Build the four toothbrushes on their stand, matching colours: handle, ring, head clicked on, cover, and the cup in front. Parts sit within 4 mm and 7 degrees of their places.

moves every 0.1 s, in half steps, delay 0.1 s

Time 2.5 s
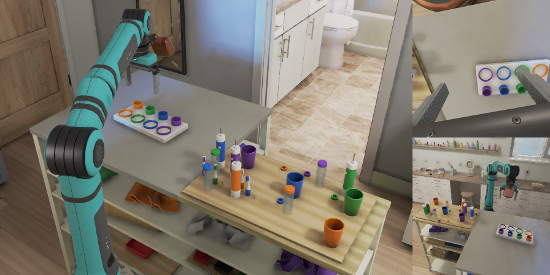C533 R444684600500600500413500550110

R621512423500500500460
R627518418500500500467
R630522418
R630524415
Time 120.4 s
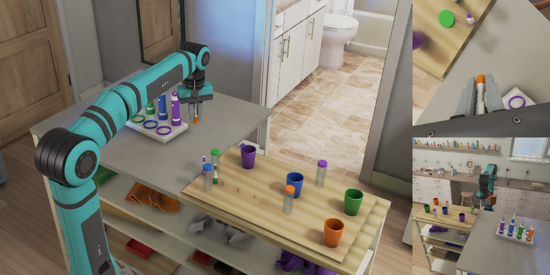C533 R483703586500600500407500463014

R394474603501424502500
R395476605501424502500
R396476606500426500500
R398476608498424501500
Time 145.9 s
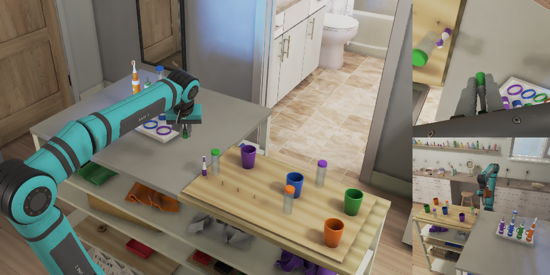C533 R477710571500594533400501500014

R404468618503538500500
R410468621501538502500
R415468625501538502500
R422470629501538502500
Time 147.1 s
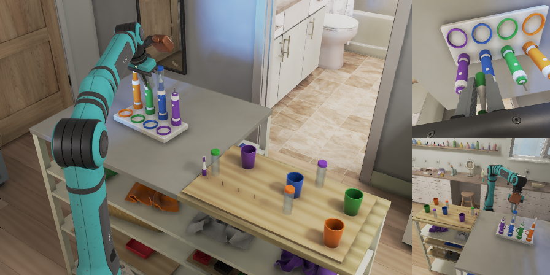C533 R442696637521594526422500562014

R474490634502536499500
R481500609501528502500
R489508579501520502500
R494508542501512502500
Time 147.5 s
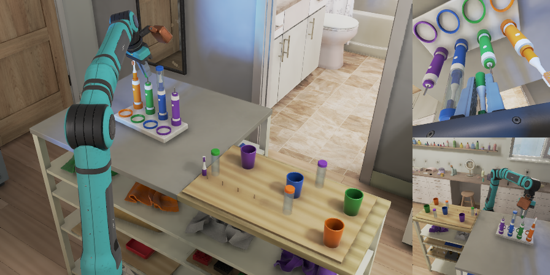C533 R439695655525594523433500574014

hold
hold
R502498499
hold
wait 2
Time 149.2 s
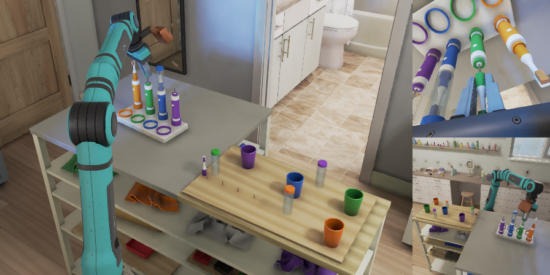C533 R439698659526594522435500576014

R502530496
R502534496
R502540499
R502532499
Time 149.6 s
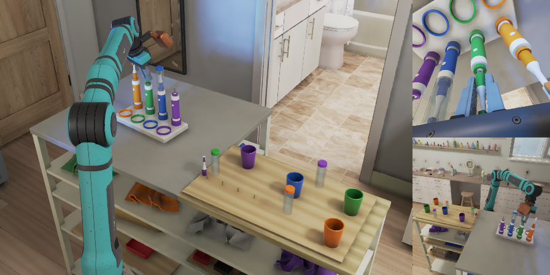C533 R439702659526594522435500576014

hold
R502508499
R502492499
R502490499
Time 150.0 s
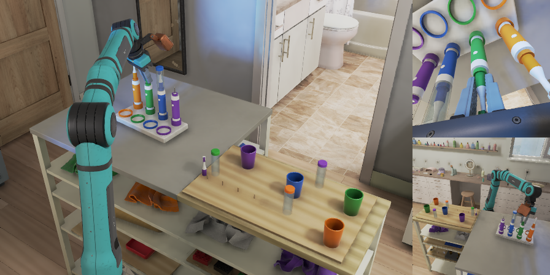C533 R439704659526594523436499576014

hold
hold
hold
hold
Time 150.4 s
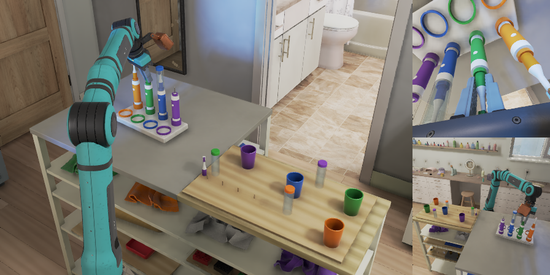C533 R439704659526594522436500576014

hold
R500500497
R500502497500500500516
R500504497
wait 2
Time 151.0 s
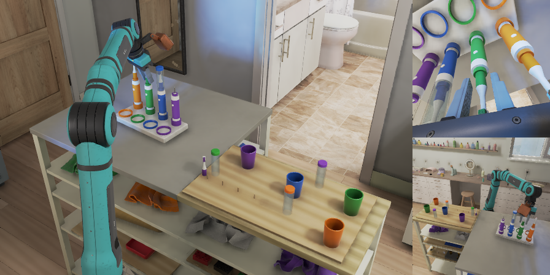C533 R439704659526594522436500576030

R500494497
R502480496
R502458496
R502424496
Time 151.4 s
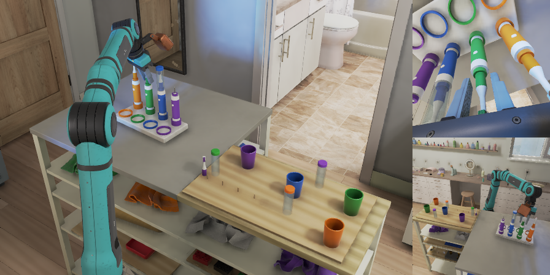C533 R439704659526594522435500576030

R503392495
R511374480
R523374459498500501500
R542400426497500503500
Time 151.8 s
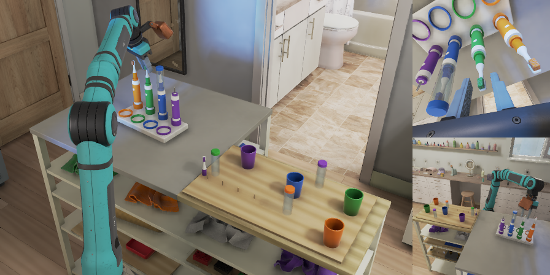C533 R439690658526594522436500576030

R555432399495500504500
R565468377495500504500
R567494367497500505516
R566516366495500507500
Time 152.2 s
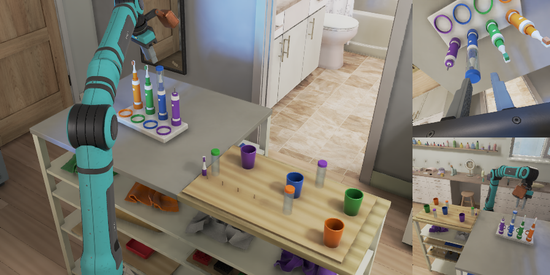C533 R447677645524595520435500576030

R563530365495500507500
R561540367494500505500
R560546365494500505500
R560550368494500505500
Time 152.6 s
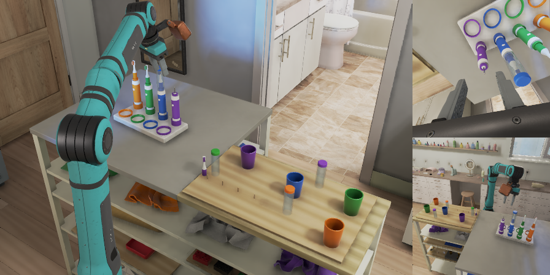C533 R458682621520596518435500576046

R561554369494500505500
R562556374494500505500
R567556376495500504500
R569558379495500504500
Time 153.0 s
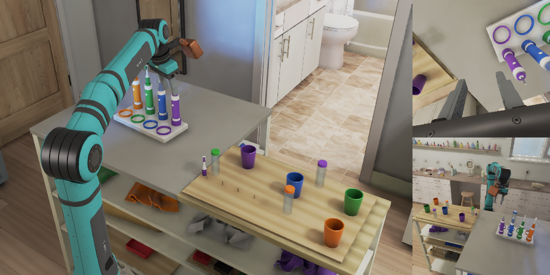C533 R467690603517597515435500576046

R572558379494502505500
R577558385494502505500
R581560389494500505500
R589560395495500504500
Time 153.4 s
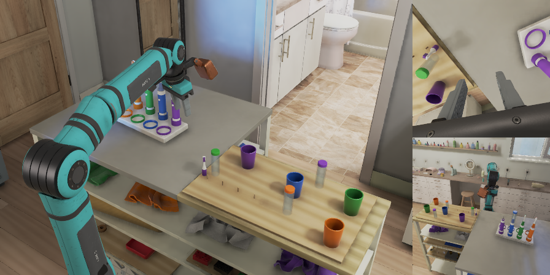C533 R479700584514598512436500576046

R595562401495500504500
R597560410495500504500
R596560419494500505500
R579552439
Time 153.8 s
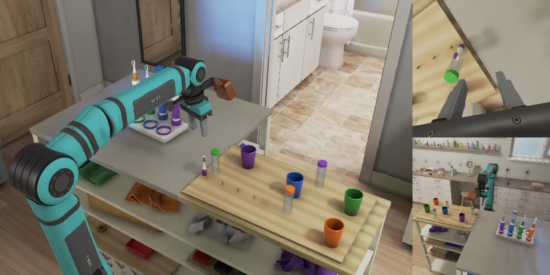C533 R493710568511599510435499576046

R561540457
R536524477
hold
hold
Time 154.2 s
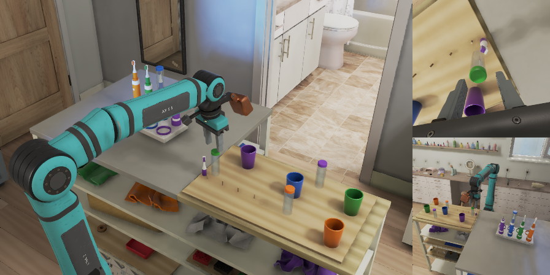C533 R504717560509599508435499576046

hold
R499498498
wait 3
R497498500
hold
R497498500
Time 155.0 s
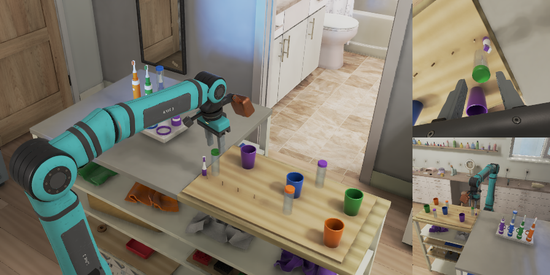C533 R505718560510599508435500576046

hold
hold
R497534500
R497564500
R497568500
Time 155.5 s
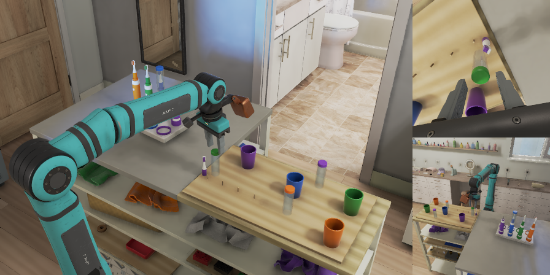C533 R505720560510599508435500576046

R499548498
hold
R499506498500500500500
hold
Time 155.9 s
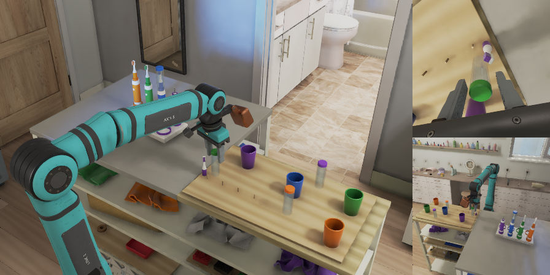C533 R505728560510599508435500576046

R499498498500500500480
hold
hold
R499500498
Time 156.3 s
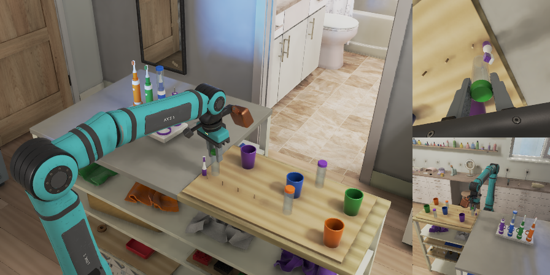C533 R505728560510599508435500576029

hold
R499500498500500500496
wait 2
R494484502
R489468512
R471446536
R452430561
R435422581
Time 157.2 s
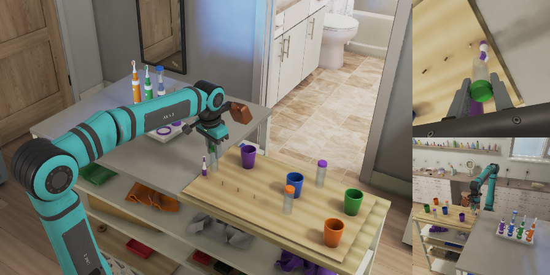C533 R503725562510599508435500576029

R423420591
R416422595
R411422596
R408424596
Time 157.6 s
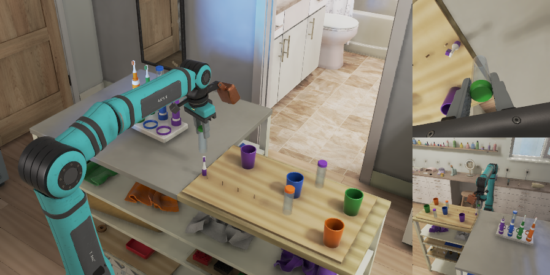C533 R492712576510599508435501576029

R408424596
R407426597
R406426596
R407428597
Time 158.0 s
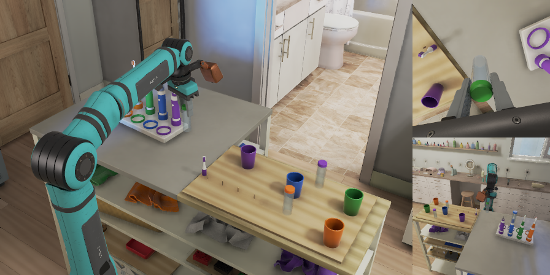C533 R478700591510599508435501576029

R408428599
R410430600
R414430602
R416430605
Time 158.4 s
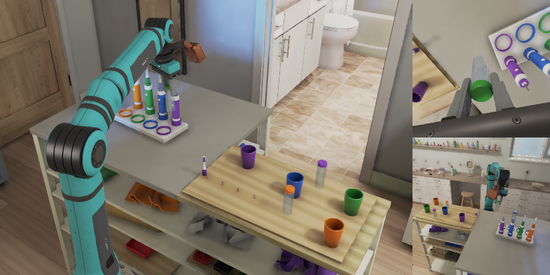C533 R464689607510599508435501576029

R422430608
R426430613
R431432616
R438436621
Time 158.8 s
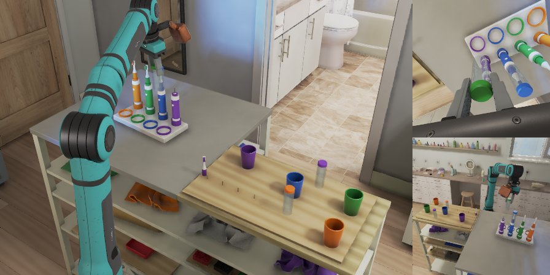C533 R449677627510599508436500576029

R446442624
R455454627
R466468622
R476490598
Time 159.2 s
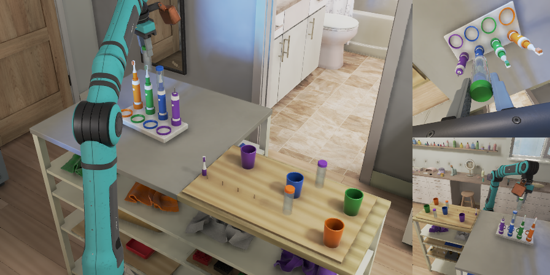C533 R441669645510599508436500576029

R487508564
R495512531
R499508511
hold
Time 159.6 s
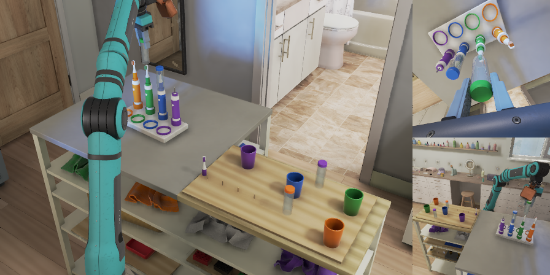C533 R438668658510599508435500576029

hold
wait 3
R502496496
R503496495
R505496493
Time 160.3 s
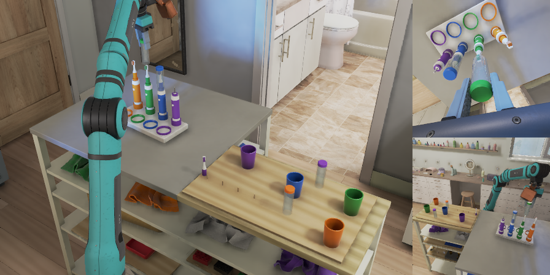C533 R438669659510599508435500576029

hold
hold
hold
hold
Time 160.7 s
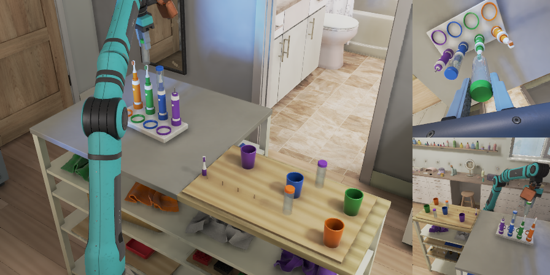C533 R438669658510599508435500576029

R500504497
R502514499
R502540499
R502568499
R500592497
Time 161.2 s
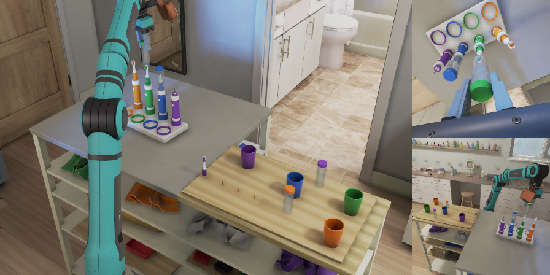C533 R439672659510599508435500576029

R500598497
R502582496
R502560496
R502532496
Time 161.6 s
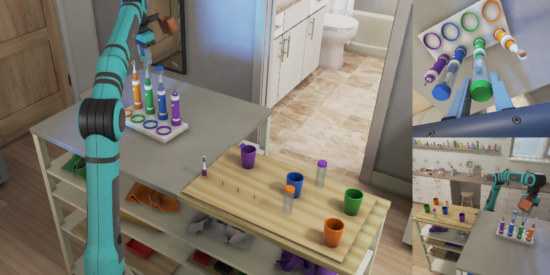C533 R439688659510599508435500576029

hold
R500502497
hold
R500498497
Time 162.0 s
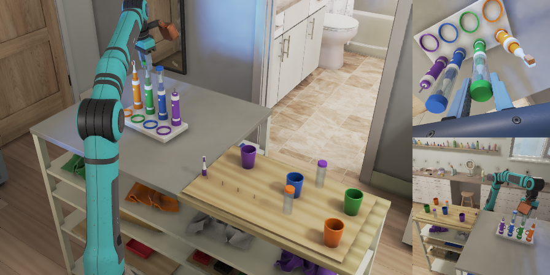C533 R439691659510599508435500576029

hold
R500500497
R500504497
R500506497500500500514
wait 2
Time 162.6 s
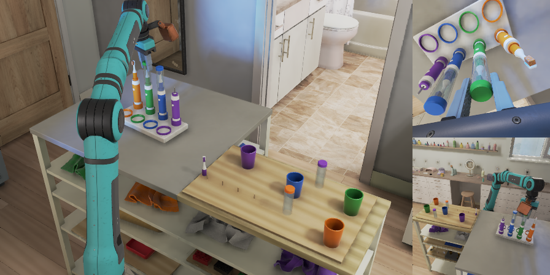C533 R439692659510599508435500576043

hold
R502488496
R502472496
R506444489500498500500
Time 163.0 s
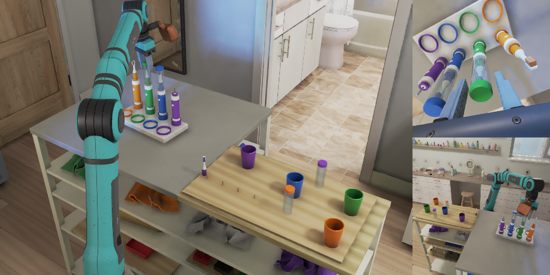C533 R438692659510599508435500576043

R511416477500494500500
R526410451502486499500
R540426418505476496500
R553462390506468495500
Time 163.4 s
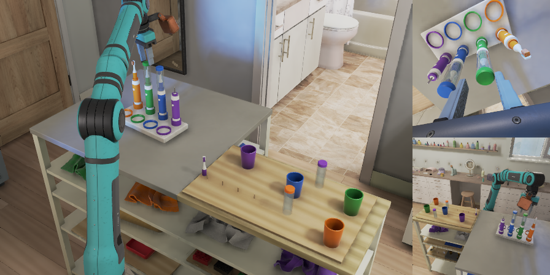C533 R440682656510599508433500574043

R555498375506462495500
R554526368506460495489
R551544367506460495500
R550550366507460496500
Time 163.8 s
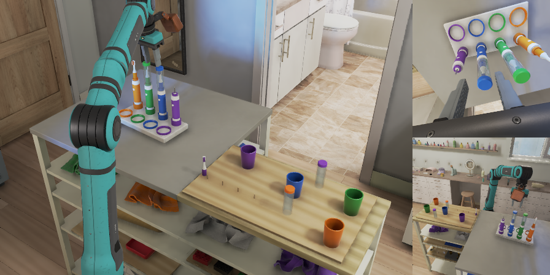C533 R448679638510599513420500560040

R550552366507460496500
R550554366507460496500
R550554366507460496500
R551554367507462496500
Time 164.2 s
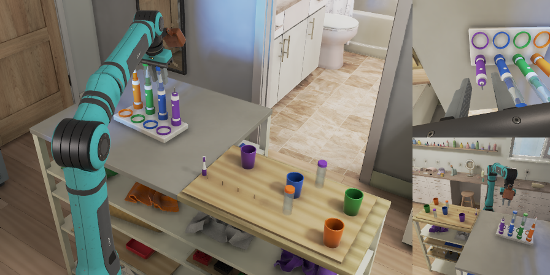C533 R456688617508598519409500541032

R553554369506462498500
R555556372507462499500
R560556374507460499500
R565556377507460499500
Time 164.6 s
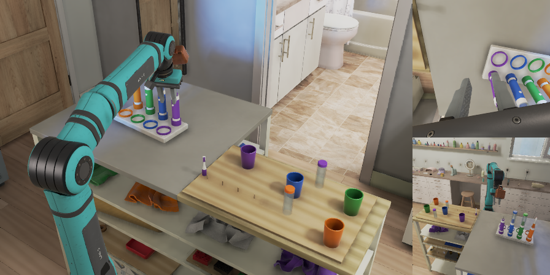C533 R465697596505597524402500520032

R572558382507462499500
R577560388507462499500
R582562394507462499500
R586564401507462499500
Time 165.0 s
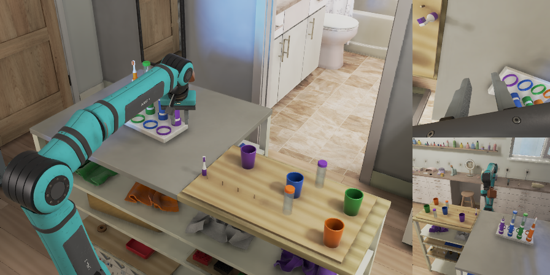C533 R476706577499596529400499498032

R588566410507464499500
R580564427506470500500
R562556449503478500500
R539542469500486500500
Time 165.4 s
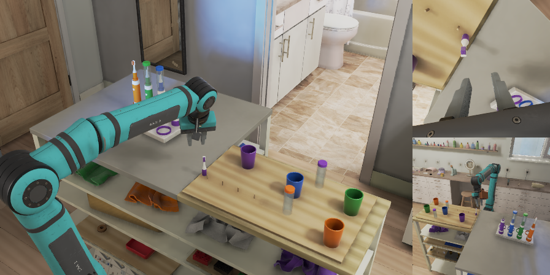C533 R490717563493594533402500478032

R518524484
hold
hold
hold
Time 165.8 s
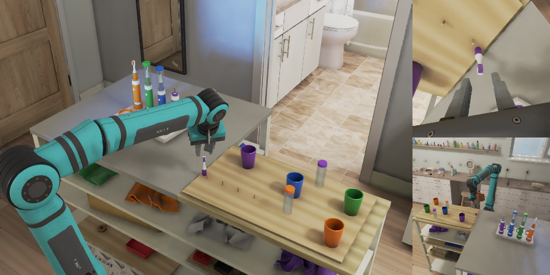C533 R495723559490594533404500472032

hold
hold
hold
R497498500
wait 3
R497532500
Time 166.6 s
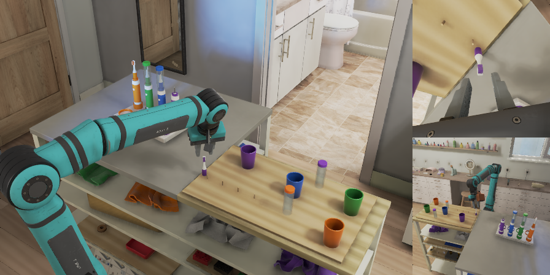C533 R495723559490594532404500472032

R497566500
R499598498
R499606498502500499500
R499584498
